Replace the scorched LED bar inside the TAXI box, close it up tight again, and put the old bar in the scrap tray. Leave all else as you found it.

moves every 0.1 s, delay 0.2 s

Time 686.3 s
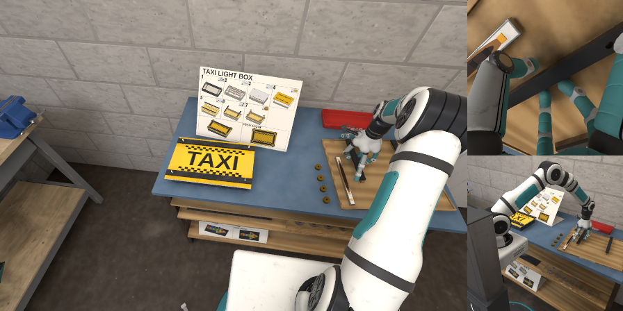C552 R628689393500600500600500497036t500474647i613463629m516521647r485521647l388463629e586566321 E508553

Rt500505500m497496500r503496500
Rt500505500m496495500
Rt500505500m496495500r503496500
Rt500505500m496495500r503496500
Rt500505500m496495499r503496500
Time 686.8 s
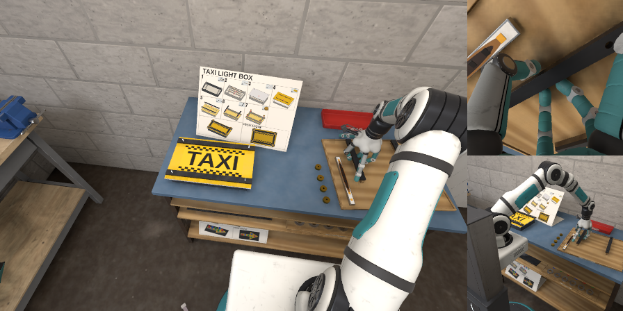C552 R628689393500600500600500497027t500479647i613463629m512517647r487518647l388463629e586566321 E508553

Rt500500499m500499499r503496500
Rt500505497m497495497r502497498
Rt500512494i496501504m494490494r505493495l504501503
Rt500518491i494502505m491486492r507489492l506502505
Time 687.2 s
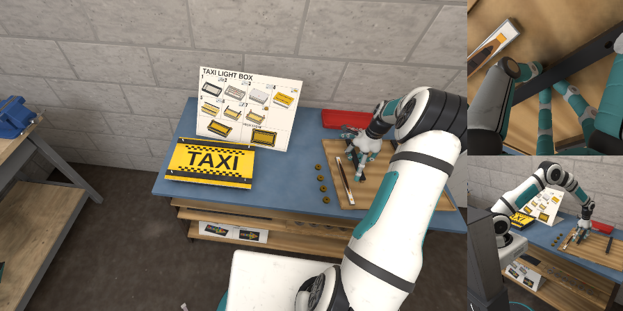C552 R628689393500600500600500497022t500480647i613463629m511515647r489515647l388463629e586566321 E508553

R499498499t500518490i494502505m491486491r508488492l506502505
R499493499i494502505r507488492l506502505
R499488499i494502505l506502505
R494479499500501500500i494502505m493486492r506488493l506502504
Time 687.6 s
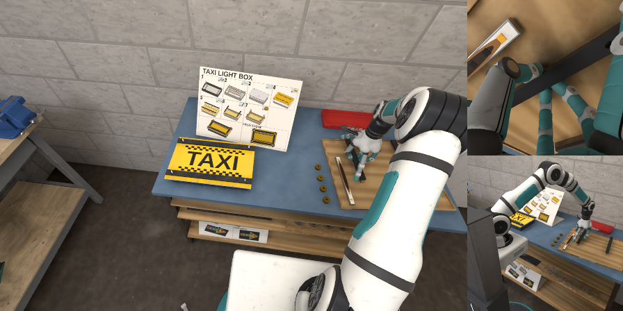C552 R628688392500600500600500497019t500482647i606466635m509514647r491515646l394466635e586566321 E508553

R487471499i494502504l506502504
R477461498l506502504
R468456496500501501500m494485492l507502504
R456464492i496501502r505488494l507502504
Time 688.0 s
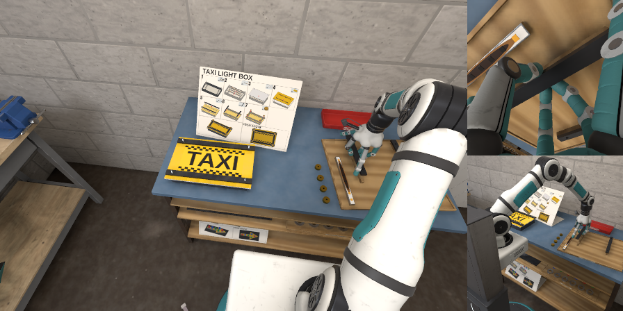C552 R622677392500600500600500496019t500482647i599468640m509514647r491514646l401468640e581558317 E508553

R446478487499501500500i495502503
R440490485499501500500i495502503r505488493l505502502
R438496486i496501502r505487493
R438499488500501501500
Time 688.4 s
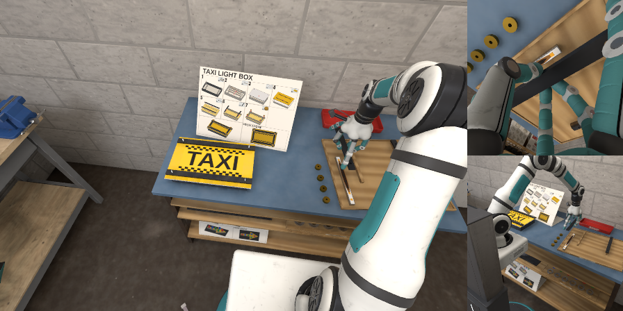C552 R601666388500600500600500495019t500482647i594470643m509514647r491514646l409470644e569546310 E508553

R437499491i497501501
R437499494500501501500
R437499497i498501501m495485492r504487493
R437499499500501500500
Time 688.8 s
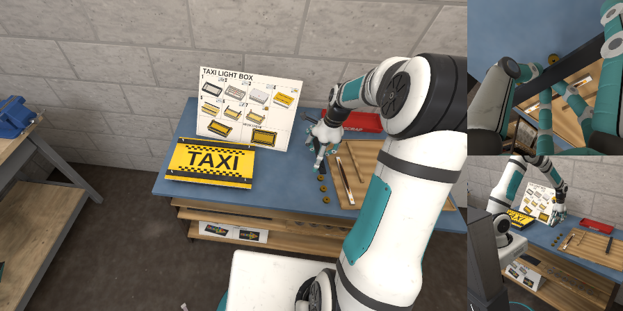C552 R574666385500600500600500494019t500482647i590471645m509514647r491514646l411471645e558541305 E508553

R437498500500502500500
R438498501
R438499502
R438499502500501501500
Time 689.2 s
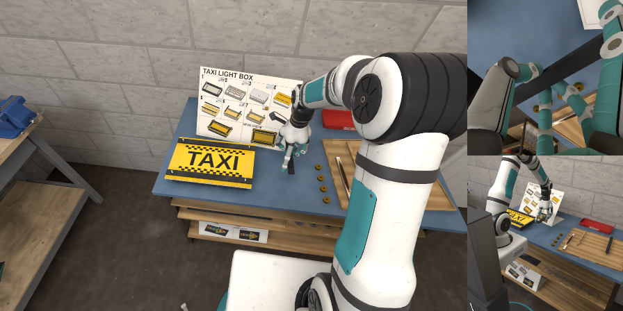C552 R546666386501600500600499491019t500482647i589471645m509514647r490514646l411471645e548540305 E508553

R437499502
R437498502500501501500
R438499502t500518489m496484491r504487493
R438499502500501501500
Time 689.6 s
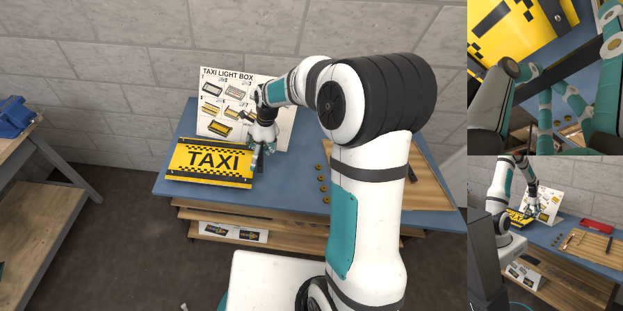C552 R519666387501600500600499490019t500482647i589471645m509514647r490514646l411471645e537542307 E508553

R438499501
R438498501500501501500
R438498502
R437499502501501501500
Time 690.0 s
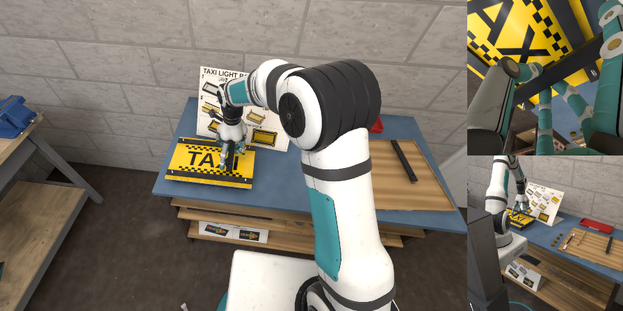C552 R492666389501600499599499489019t500481647i589471645m509513646r490514646l411471645e526547310 E508553

R437499502501501501500
R439499502500501501500m497485492r503487493
R442501501500501501500
R450506500
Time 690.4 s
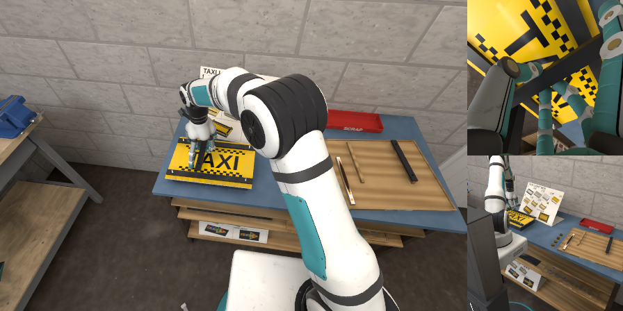C552 R465666390500600500599500487019t500481647i589471645m509513646r490514646l411471645e514556313 E508553

R459510500
R473511500500501501500
R484510499
R494506499t500519489r502487494
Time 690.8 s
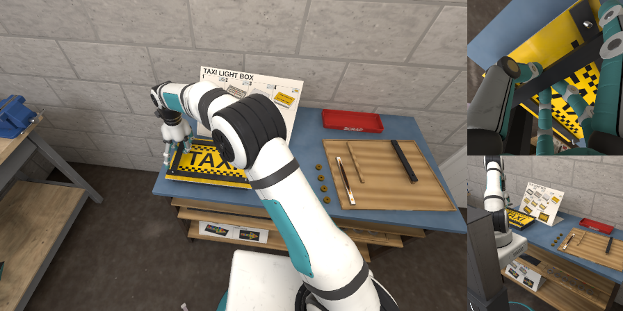C552 R447670391500600499599500486019t500481647i589471645m510513646r490514646l411471645e504567316 E508553

hold
R501498499
R501498499501500500500
hold
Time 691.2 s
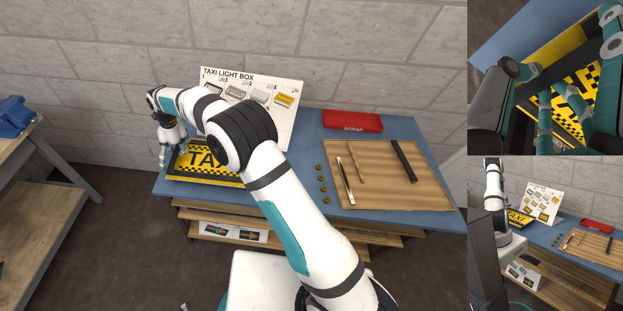C552 R445672391500600499599500486019t500481647i589471645m510513646r490514646l411471645e503568317 E508553

hold
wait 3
R502498499
hold
Rm498485493r501487494
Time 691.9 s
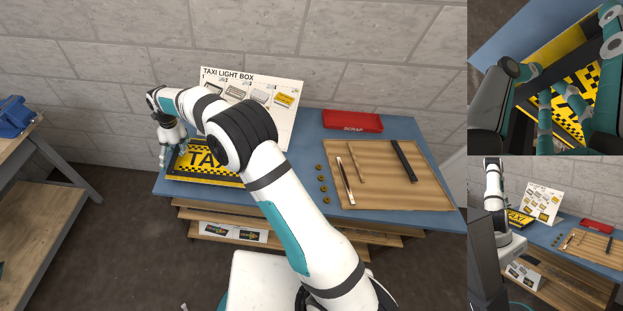C552 R445672391500600500599500486019t500481647i589471645m510513646r490514646l411471645e503568316 E508553

hold
hold
R501502498501500500500
R502506497502501500500
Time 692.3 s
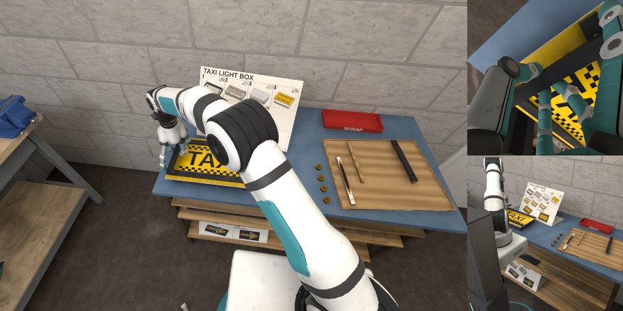C552 R445671391500600500599500486019t500481647i589471645m510513647r490513646l411471645e503568316 E508553

R502507497
R501505498
R502503498
R502501498
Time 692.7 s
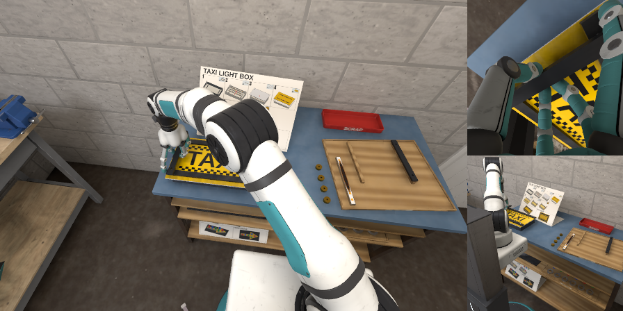C552 R446674390500600502599500485019t500481647i589471645m510513647r490513646l411471645e503568316 E508553

hold
R500499498t500520488
R498500499
hold
R499499500
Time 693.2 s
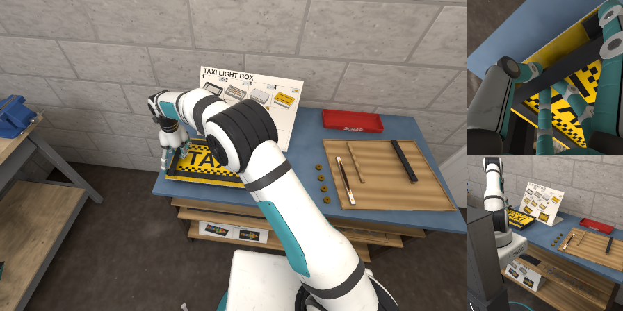C552 R446675390500600502599500485019t500481647i589471645m510513647r490514646l411471645e503569316 E508553

R501499500
R503499500
R503499499
R502499498
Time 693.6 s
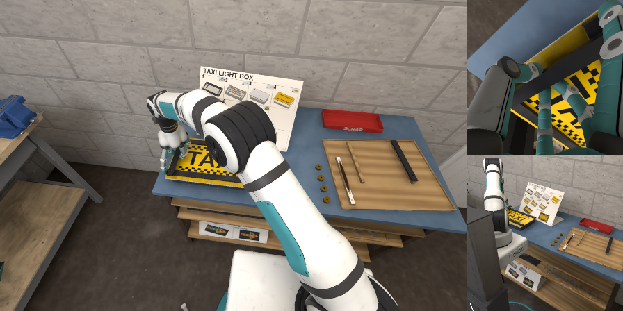C552 R445676391500600502599500485019t500481647i589471645m510513647r490514646l411471645e503569317 E508553

R501500498
R500500498
hold
hold
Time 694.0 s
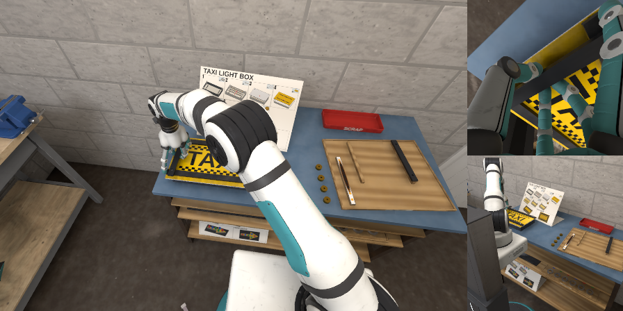C552 R446676390500600502599500485019t500481647i589471645m510513647r490514646l411471645e503569317 E508553

Rm498484493r500487495
R501499499
R501502499
R501504499
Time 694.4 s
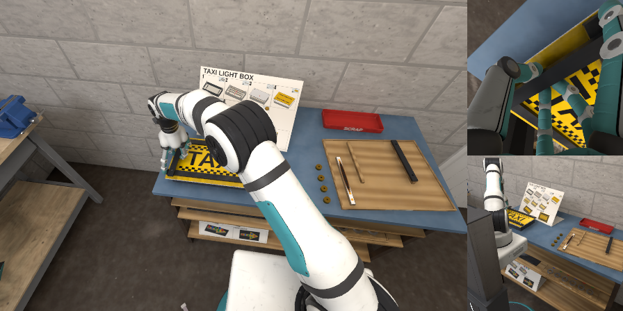C552 R446676390500600502599500485019t500481647i589471645m510513647r490514646l411471645e503569317 E508553

R501503499
hold
hold
Rt500515491m498488494r502492495
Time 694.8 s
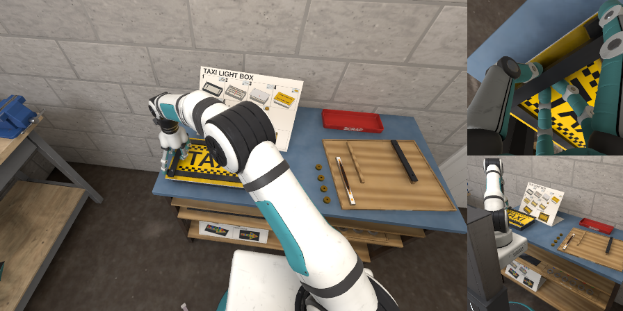C552 R445677391500600501599501485019t500481647i589471645m510513647r490514646l410471644e502570317 E508553

Rt500505497m500496498r500497498
Rt500499500m501500500r499500500l500501500
Rm500501500r499500501l500501500
Rm501501500r499501501l501500500
Rt500500499r499501500l501500500
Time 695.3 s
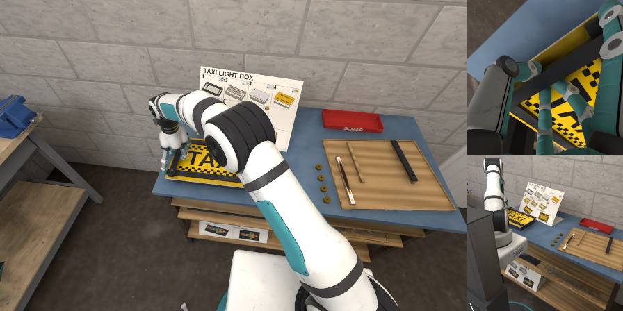C552 R445677391500600501599501485022t500479647i589471645m510515647r489515647l410471644e502570317 E508553

Rt500498499i502499499m503502499r498502499l499500500
Rt500494499i507498496m506507499r496505499l492498496
Rt500494500i518494489m505506500r496505500l485496491
Rt500497500m503504500l480494487
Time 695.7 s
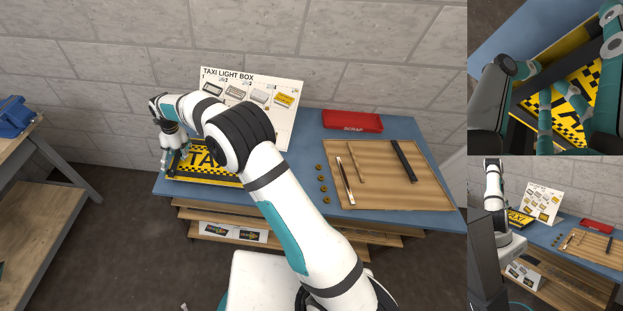C552 R446677391500600502599500485028t500476646i592470644m513517646r487517646l407469643e502570317 E508553

R501497498i513496490l487496491
R502490498t500501500l493498494
R505483499500498500500i504499496
R517476499500491500500i504499497l498499498
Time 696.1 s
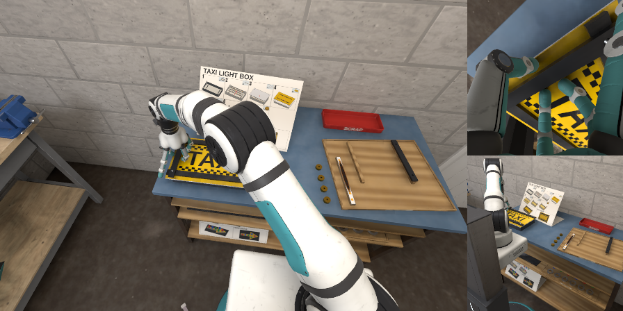C552 R446676390500600502599500485037t500473646i607465634m516521646r485521646l391465633e503569317 E508553

R531473499500484500500l498499498
R543479499501481500500
R548489499500481500500i503499497l496499496
R549496499500481499500l496499496
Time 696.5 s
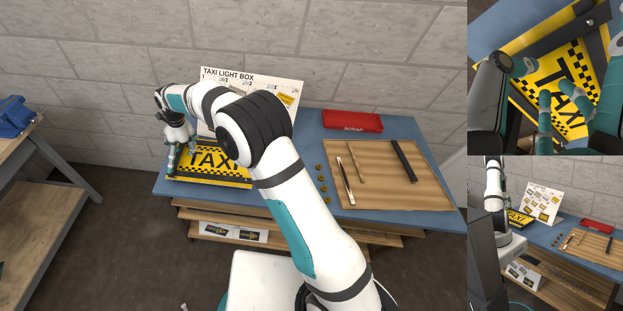C552 R457667390499600502600500505036t500474646i610465632m516521646r485521646l392465634e510559313 E508553

R547499499500482499500i502499498l497499498
R546499499500482499500
R547499498500482499500l496499496
R547499498500483499500
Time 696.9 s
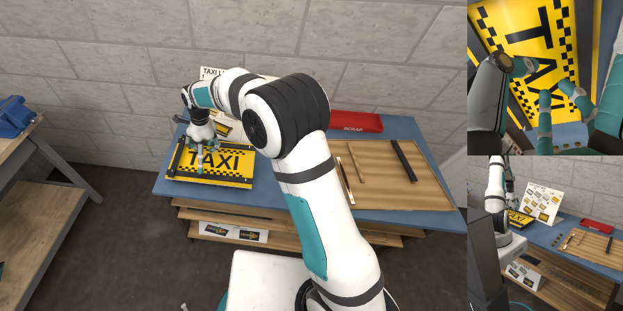C552 R477666390500600502595500532036t500474646i613464629m516521646r485521646l391464632e520551311 E508553

R547499499500483499500
R547499499500482499500
R547499499500482499500
R547499499500483499500
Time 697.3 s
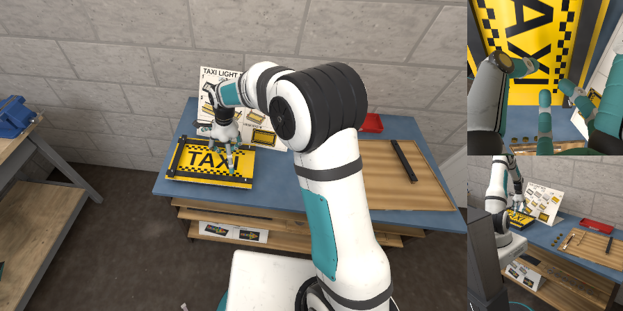C552 R497667390500600502583499556036t500474646i613463629m516521646r485521646l388464630e528546310 E508553

R547499498500483499500
R546499499500482499500
R546499499500482499500
R547499499500482499500
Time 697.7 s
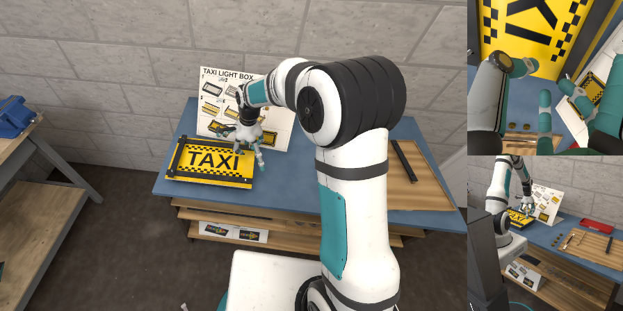C552 R517667390500600502566498575036t500474646i613463629m516521646r485521646l388464630e537543308 E508553

R547499499500482499500
R547499498500483499500
R547499499501483499500
R547499499501482499500
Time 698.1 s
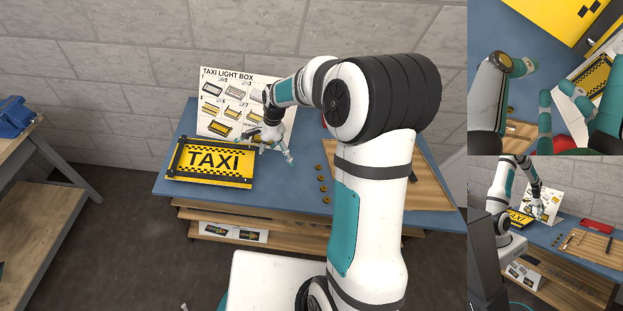C552 R536667389500600502544498590036t500474646i613463629m516521646r485521646l388464630e544542307 E508553

R547499498500482499500
R546499498500482499500
R546499499500483499500
R547499499500483499500
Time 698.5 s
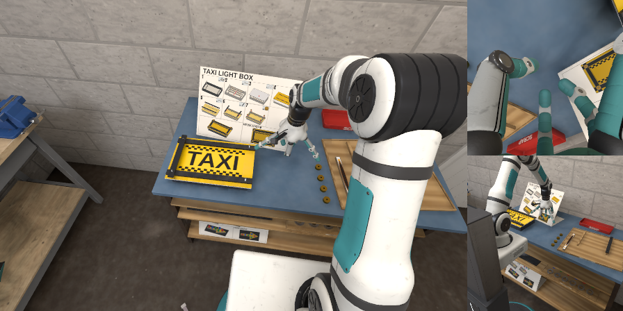C552 R556667389500600503518497598036t500474646i613463629m516521646r485521646l388464629e552541307 E508553

R547500499500482499500
R547500499500482499500
R547499499500482499500
R547499499500482498500
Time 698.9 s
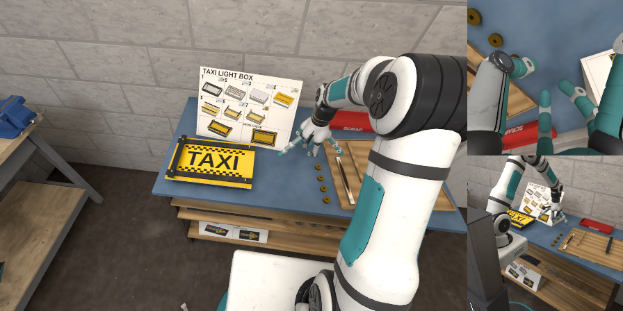C552 R576667389500600503492497600036t500474646i613463629m516521646r485521646l388464629e559542307 E508553

R546499498500483498500
R546499499500483499500
R547499499500482499500
R547500499500482499500
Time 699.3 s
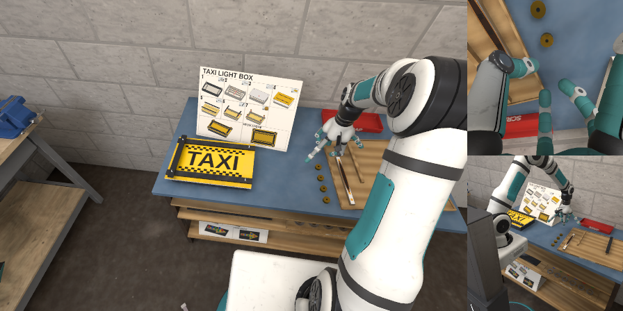C552 R596667389500600503466497594036t500474646i613463629m516521646r485521646l388464629e567545309 E508553

R546499498500483499500
R546499499500483499500
R546499499500482498500
R546500499500482498500
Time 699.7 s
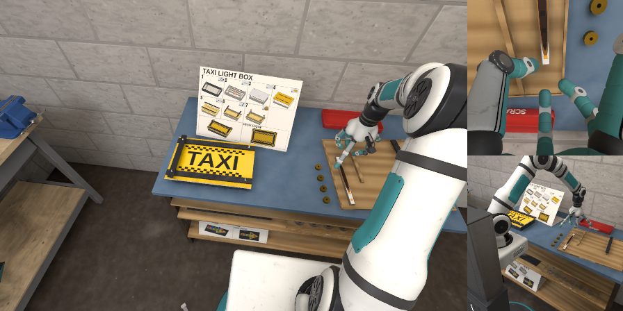C552 R616667388500600503443498582036t500474646i613463629m516521646r485521646l388464629e576549310 E508553

R546500499500482499500
R546499499500483499500
R546499499501483499500
R546499498501482499500
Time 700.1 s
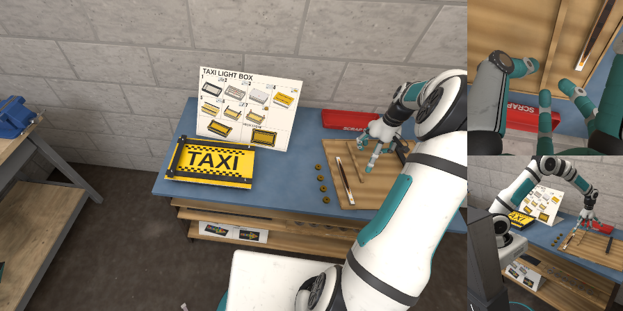C552 R635667388501600502423499564036t500474646i613463629m516521646r485521646l388464629e585556312 E508553

R546499498500482498500
R545499499500483498500
R545500500500483499500
R546500499500482499500
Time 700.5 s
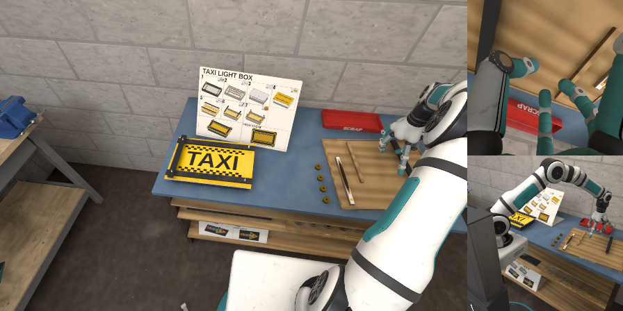C552 R655667388501600503409500541036t500474646i613463629m516521646r485521646l388464629e595564313 E508553

R546499499500482498500
R544499499500483498500
R541499499500484499500
R532499499500488499500
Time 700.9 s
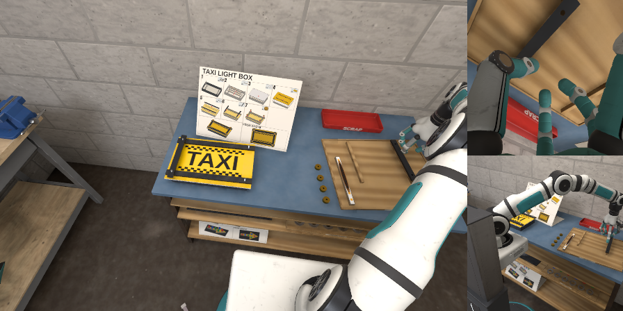C552 R675667388502600503401501516036t500474646i613463629m516521646r485521646l388464629e605579315 E508553

R521499499500492499500
R510498499500496499500
hold
hold
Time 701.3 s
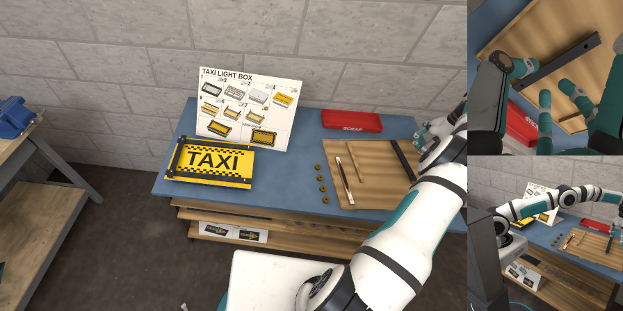C552 R685667387502600503400502503036t500474646i613463629m516521646r485521646l388464629e610592316 E508553

hold
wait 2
R497499499
R496499499
hold
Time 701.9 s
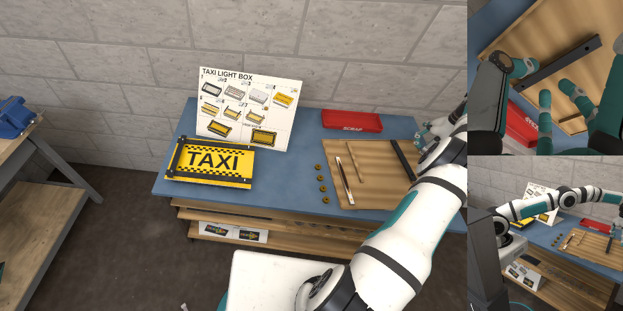C552 R685667387502600503400502503036t500474646i613463629m516521646r485521646l388464629e610592316 E508553

hold
hold
R495506501
R489515504499500501500
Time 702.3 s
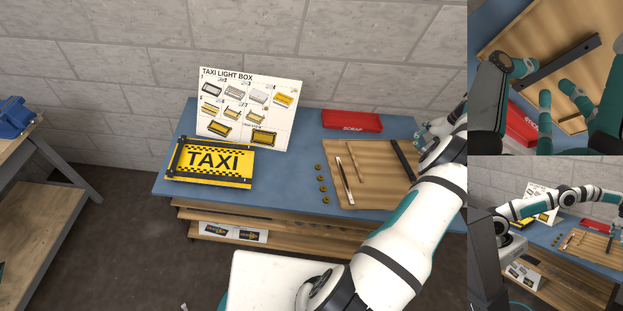C552 R684667387502600503400502503036t500474646i613463629m516521646r485521646l388464629e610591316 E508553

R483527507
R481534507498500501500
R484533505
R490528503
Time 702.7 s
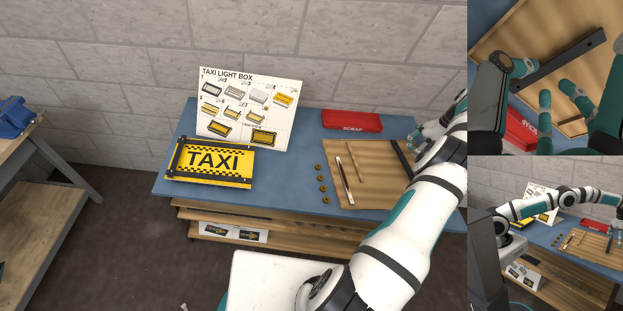C552 R680676390501600501400501503036t500474646i613463629m516521646r485521646l388464629e608594318 E508553

R496521500
R498515499
R500506499
hold
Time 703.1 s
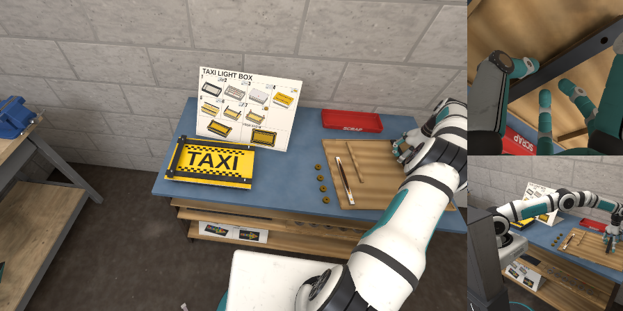C552 R676688391500600500400500503036t500474646i613463629m516521646r485521646l388464629e608598320 E508553

R499499499
hold
Rt500501500m499499500r501499500
Rt500504500m497496500r503496500
Rt500504500
Rt500504500m497496500r503496500
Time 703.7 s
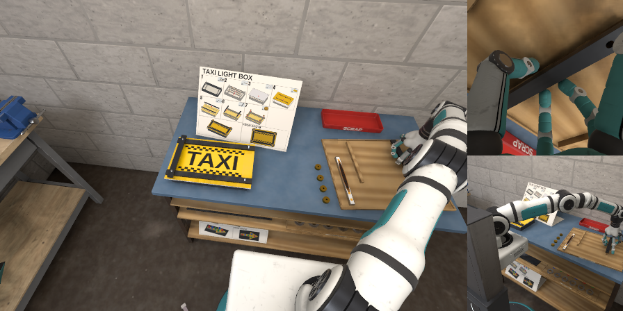C552 R677689391500600500400500503035t500475646i613463629m515521646r485520646l388464629e608598320 E508553

Rt500504500m497496500r503496500
Rt500504500m497496500r503496500
Rt500505500m497496500r503496500
Rt500503498m498497498r502497498
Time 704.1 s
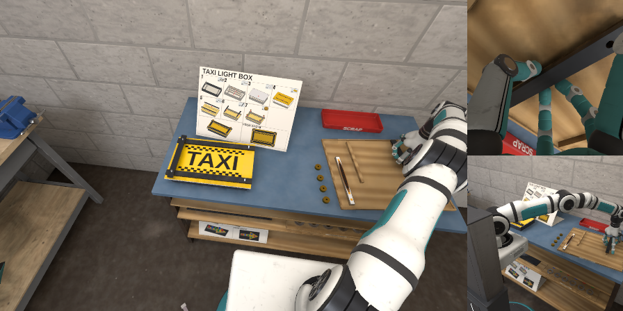C552 R676689391500600500400500503024t500480647i613463629m512516647r488516647l388464629e608598320 E508553

Rt500509495i497501503m495493495r505492495l504501503
Rt500515490i494502505m492489491r508488491l506502505
R499497499t500517490i494502505m492488492r508488492l506502505
R499493498500499501500i494502505l506502505
